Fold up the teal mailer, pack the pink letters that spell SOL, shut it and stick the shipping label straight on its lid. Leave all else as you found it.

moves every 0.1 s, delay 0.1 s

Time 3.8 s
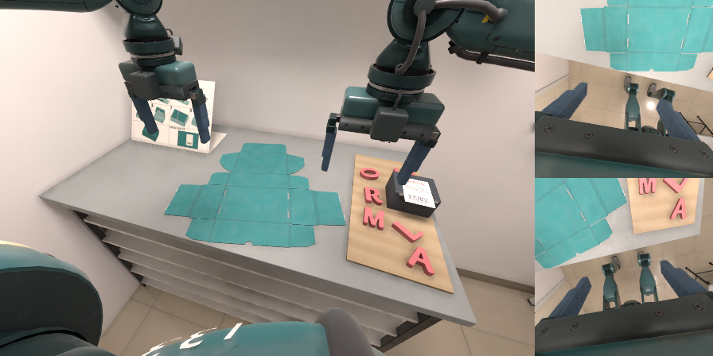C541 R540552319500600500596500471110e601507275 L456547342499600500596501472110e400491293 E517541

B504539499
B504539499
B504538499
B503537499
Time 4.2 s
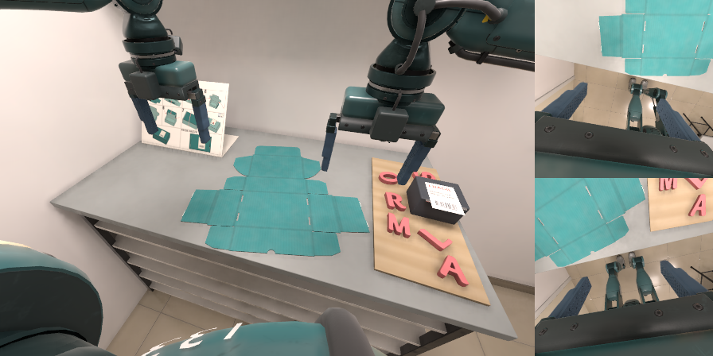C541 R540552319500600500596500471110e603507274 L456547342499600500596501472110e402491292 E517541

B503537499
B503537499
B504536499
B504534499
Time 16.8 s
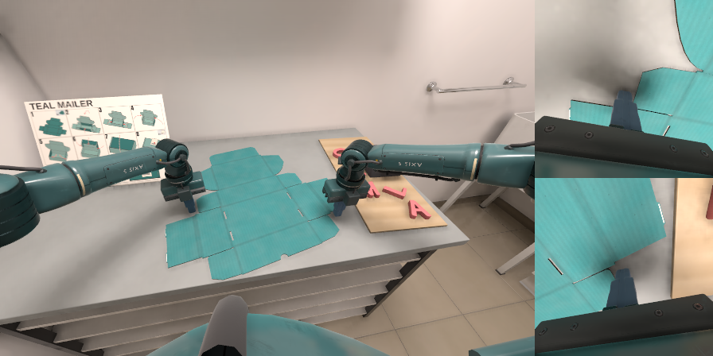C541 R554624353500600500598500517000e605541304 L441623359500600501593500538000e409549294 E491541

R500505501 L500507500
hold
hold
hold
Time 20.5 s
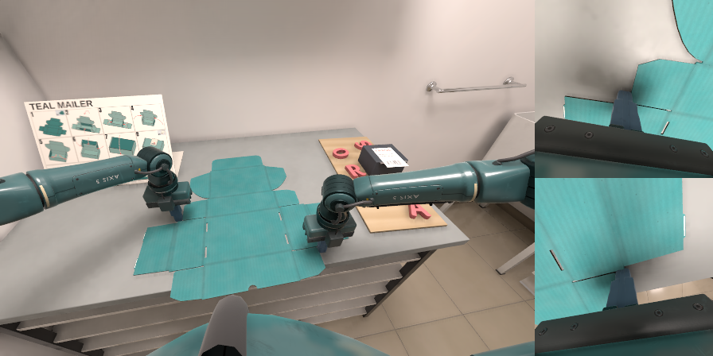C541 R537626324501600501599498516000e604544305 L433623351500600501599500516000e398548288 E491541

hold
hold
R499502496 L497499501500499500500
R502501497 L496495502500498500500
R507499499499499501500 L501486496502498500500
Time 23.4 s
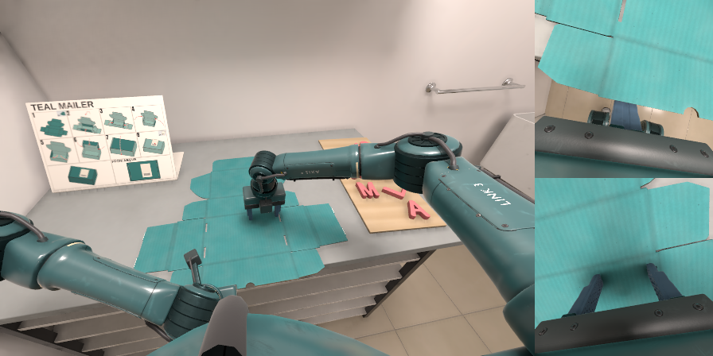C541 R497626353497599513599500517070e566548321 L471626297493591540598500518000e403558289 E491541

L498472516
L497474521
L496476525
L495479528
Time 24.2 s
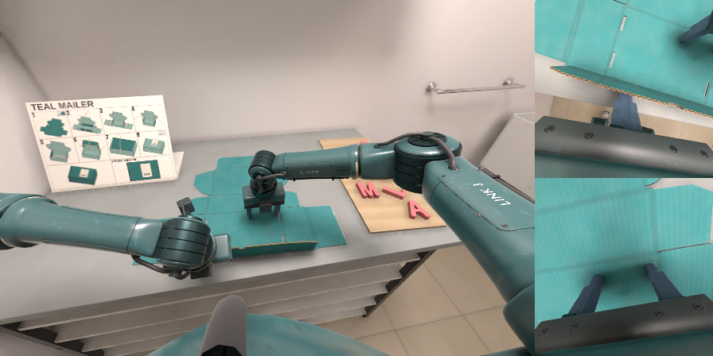C541 R497626353497599514599500517070e566548321 L467608316493591540598500518000e398544289 E491541

L494505531
L495510528
L496514523
L497517515
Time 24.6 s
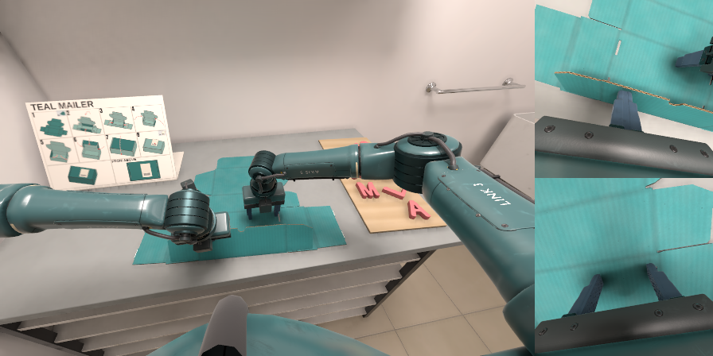C541 R497626353497599514599500517070e565548321 L465611327493591540598500518000e398545289 E491541

L498519508
L499522503
L499525501
L499524499
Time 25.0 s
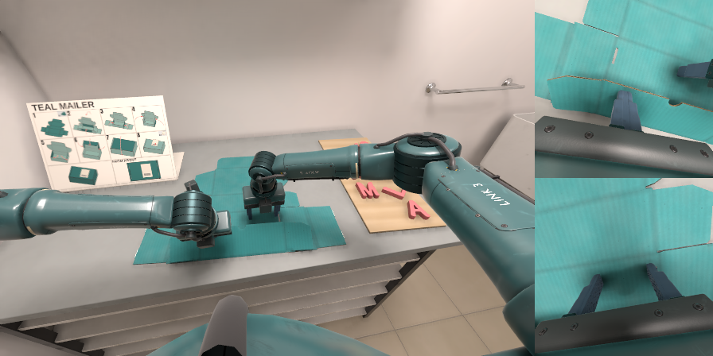C541 R497626354497599515599500517070e565548321 L465614331493590543598499518000e399547289 E491541

hold
hold
hold
hold
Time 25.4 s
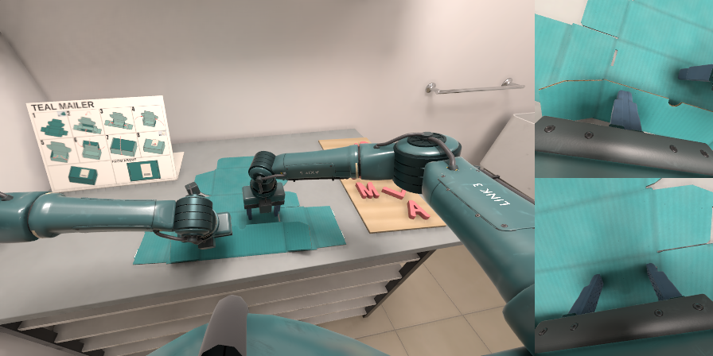C541 R497626354497599515599500517070e565548321 L465616332493589545598499518000e399548289 E491541

hold
hold
hold
hold
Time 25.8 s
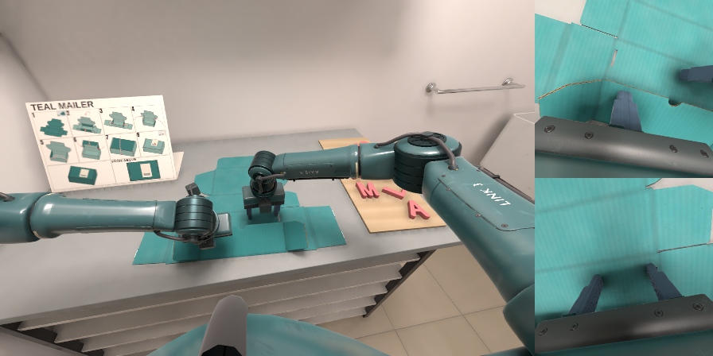C541 R497626353497599514599500517070e565548321 L465617333493589544598499518000e399548289 E491541

hold
hold
hold
hold
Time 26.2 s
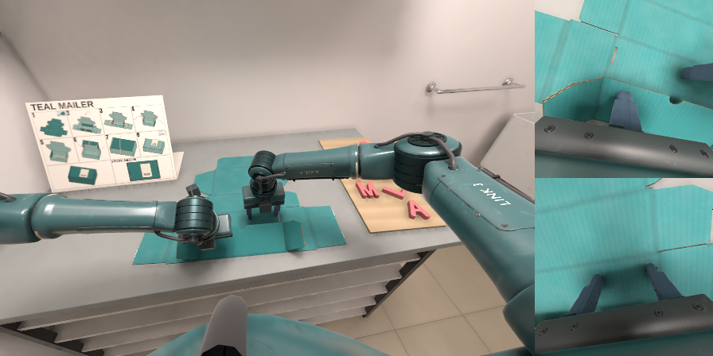C541 R497626353497599514599500517070e565548321 L465617332493590543598499518000e399548289 E491541

L499514499
L498517502
L498516501
hold
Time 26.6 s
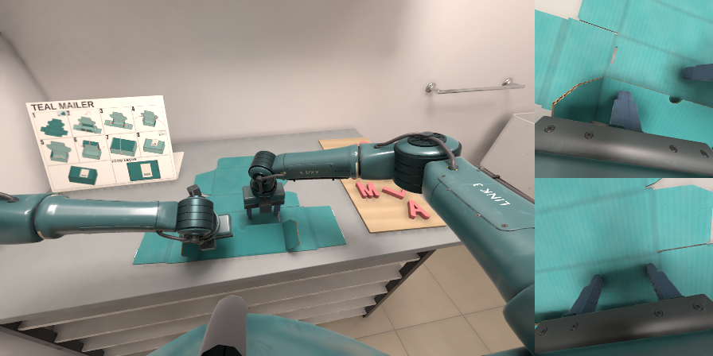C541 R497626354497599515599500517070e565548321 L465619333493590542598499518000e399549289 E491541

hold
hold
hold
L496497493495501500500
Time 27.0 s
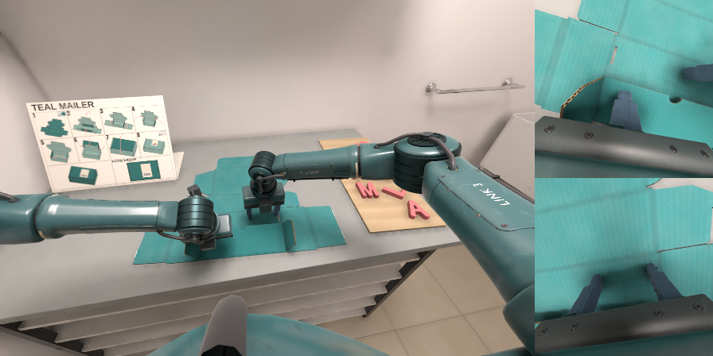C541 R497626354497599515599500517070e565548321 L465619333493591542598499518000e399549290 E491541

L493482483491502500500
L495477474491502499500
L499479467491502499500
L500491462491502499500
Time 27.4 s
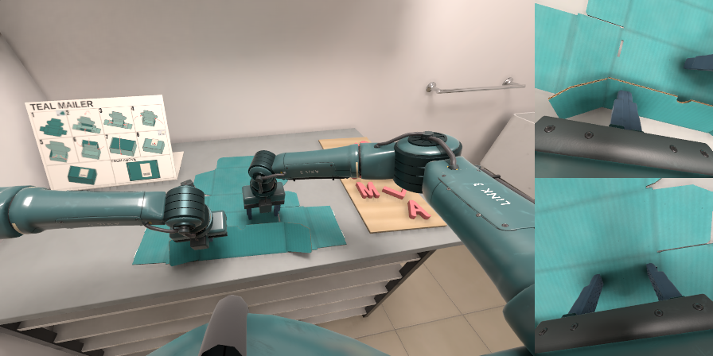C541 R497626353497599514599500517070e566548321 L463612326495594534599499516000e396544287 E491541

L498502459491503499500e491498492
L490511460490503499500e485500487
L481515466489502499500
L471519478486501499500
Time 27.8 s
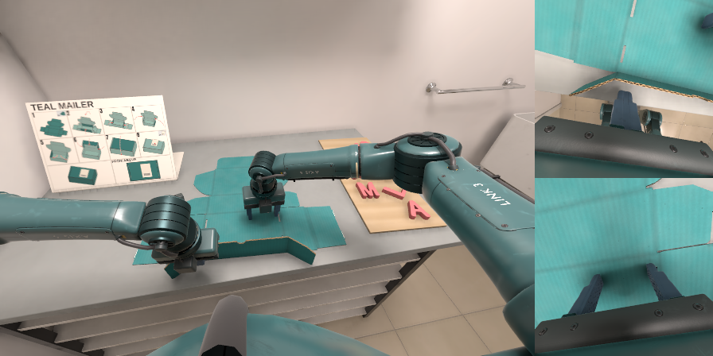C541 R497626353497599514599500517070e565548321 L461612308498598521599500512000e390543283 E491541

L467519492484500498500
L472515509489500499500
L480511523495500500500
L486506530498500500500
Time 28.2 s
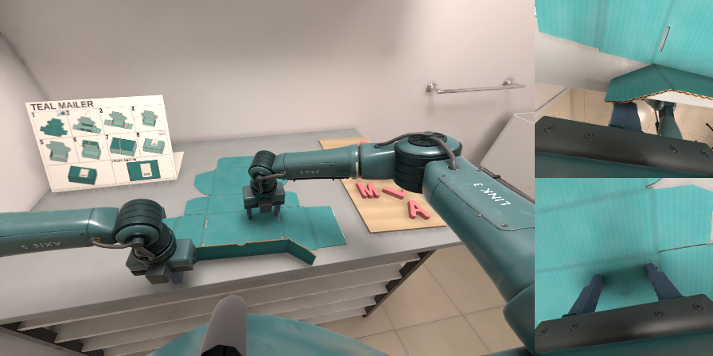C541 R497626353497599514599500517070e566548321 L449619304500600502599500511000e383544274 E491541

L490503532
L495502533
L502501533
L511501531
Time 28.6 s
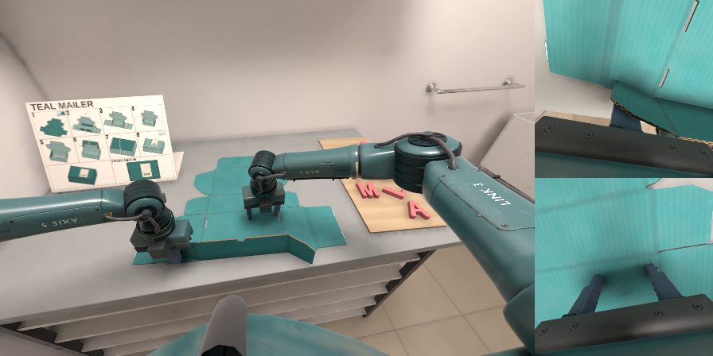C541 R497626353497599514599500517070e566548321 L444620318500600500599500511000e385545277 E491541

R502512498 L520501528
L529501522500500498500
L532501514501500495500
L532501504501500490500
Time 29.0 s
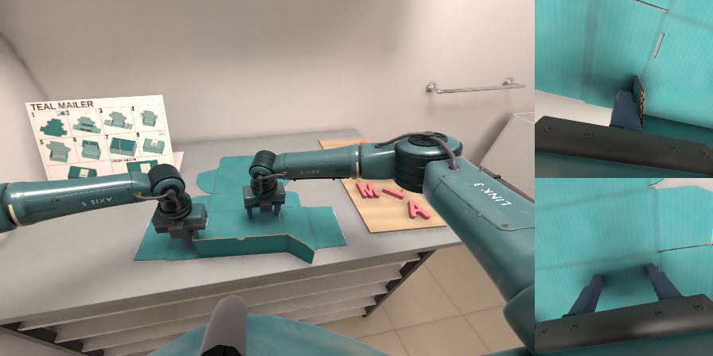C541 R497626353497599514599500516070e566548320 L452620329501600500599499511000e394546285 E491541

L532500495501500486500
L528501485502500486500e493506493
L523501481502500487500
L513501487501500492500
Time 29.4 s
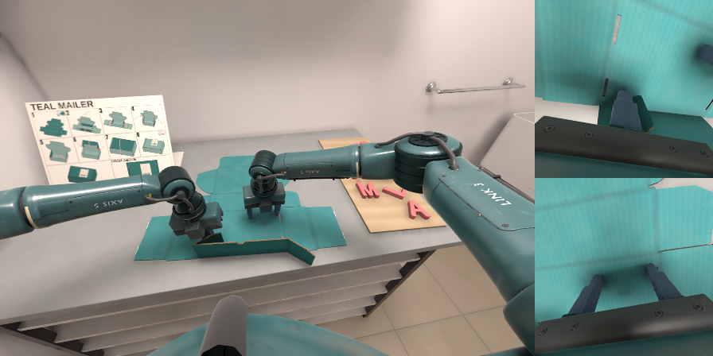C541 R497626354497599514599500517070e566548321 L465620327519598503598481510000e394549285 E491541

hold
hold
L499501500498500501500
L488497510498500507500
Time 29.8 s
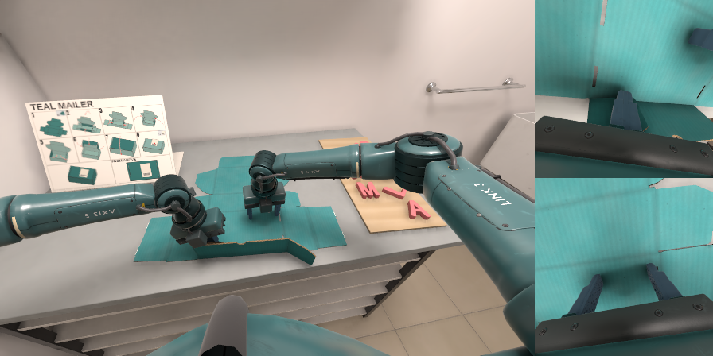C541 R497626353497599514598500517070e566548321 L469620324526596504596474510000e393550283 E491541

L476493519498500513500
L470489517498500514500
L466487510498501513500
L462487506499501510500
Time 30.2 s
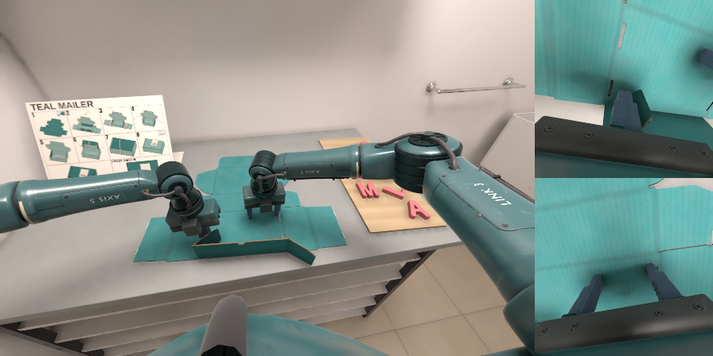C541 R497626353497599514598500517070e566548321 L460617329511599502599489511000e395546286 E491541

L459489506499500507500
L457492509
L459495513
L475498509
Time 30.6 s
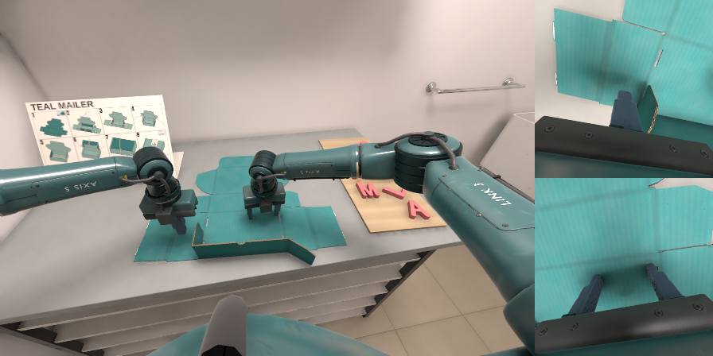C541 R497626353497599514599500517070e566548321 L440611333500600501599499511000e388541280 E491541

hold
L500501502
hold
L500501504
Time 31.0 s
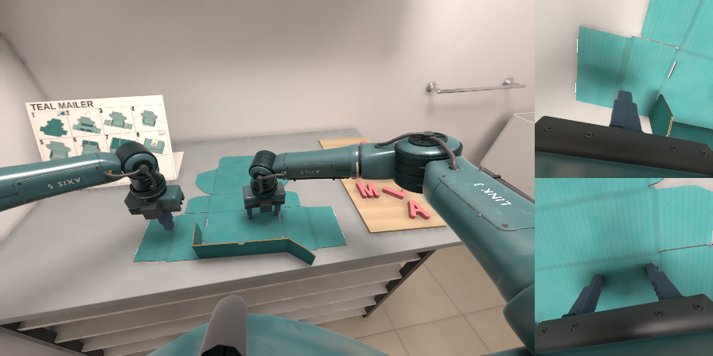C541 R497626353497599514598500517070e566548321 L436611334500600501599500510000e387541279 E491541

L497502522501500500500
L492503542502500500500
L488507549502501500500
L486512547502501500500
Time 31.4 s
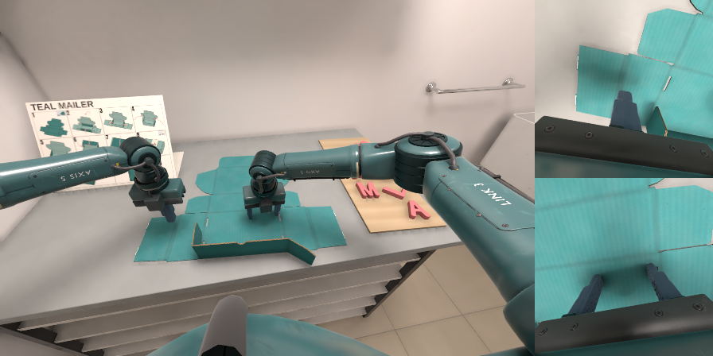C541 R497626353497599514598500517070e566548321 L434611344500600502599499510000e391542283 E491541

L488518538502501501500
L493522529502500501500
L500524516502500500500
L506523506
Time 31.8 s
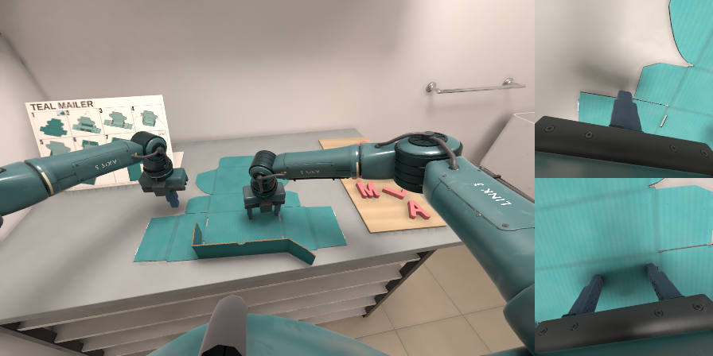C541 R497626353497599514598500517070e566548321 L429618361500600504600500509000e402547291 E491541

L511516502
L513506503
L511495502
L508486502
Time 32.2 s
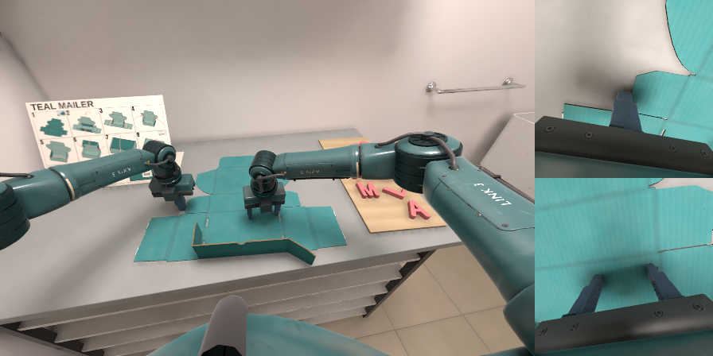C541 R497626353497599514599500517070e566548321 L433624363499600505600500509000e406550293 E491541

L511480502
L515478503
L521478503e505486505
L527479504
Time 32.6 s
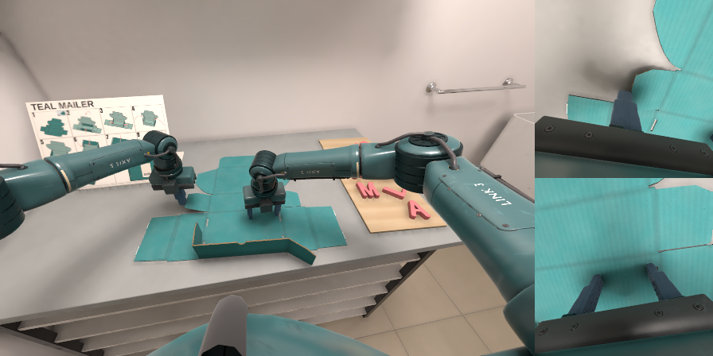C541 R497626354497599514599500517070e566548321 L435616363498600505600501510000e405546293 E491541

L533487504500501496500
L536496504500501493500
L532503504501500489500
L529505504502499485500
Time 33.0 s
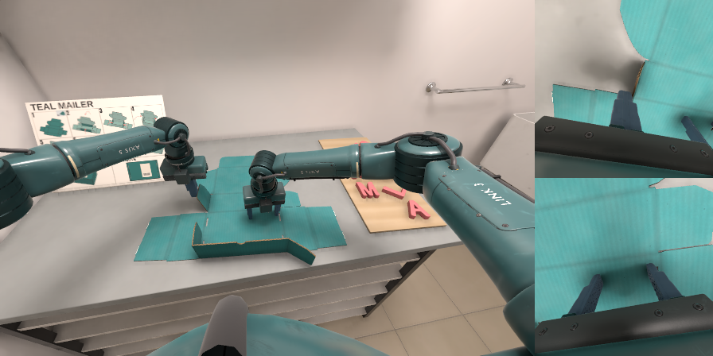C541 R497626353497599514599500517070e566548321 L449609364506600506599494509000e410543296 E491541

L526510503501499483500
L523514503501500482500
L521520503501500483500
L518524502501500486500
